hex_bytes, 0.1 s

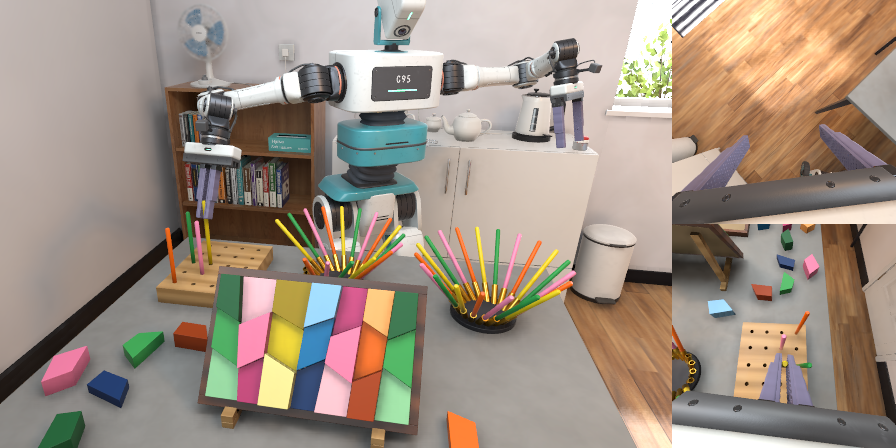R -310 420 1041, -11 91 -41, -96 0 28, 9. L 708 307 1387, 18 97 -19, -72 0 -70, 128. Base. Camera 598, 1 39 92, 100 -1 0

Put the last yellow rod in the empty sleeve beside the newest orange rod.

88D76B78B82777F813FFF800800800800800800000800800800
